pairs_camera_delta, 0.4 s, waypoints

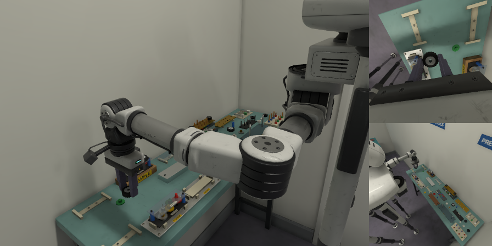R -156 182 703, 3 92 38, -78 -22 59, 37. Base. Camera 1347, -5 -92 -39

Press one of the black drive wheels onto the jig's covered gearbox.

position x=+124 y=-34 z=+24 rotation rx=+0.1 ry=+0.1 rz=-0.4 grip=-10 | base forward=+0 left=+0 turn_left=+0.0
